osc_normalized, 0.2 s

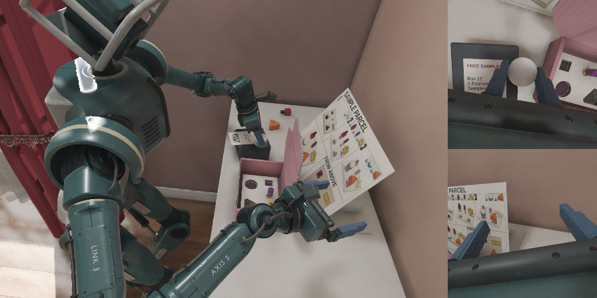R 557 -251 268, 92 34 -17, 35 -94 0, 110. L 453 163 123, 43 -1 -90, -4 -100 0, 40. Base. Camera 272 -660 764, 5 76 -65, 100 -2 5

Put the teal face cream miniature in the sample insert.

[0.000, 0.000, 0.000, 0.000, 0.000, 0.000, -1.00, -0.078, -0.286, -0.001, -0.002, 0.001, -0.044, 0.43, 0.000, 0.000, 0.000]
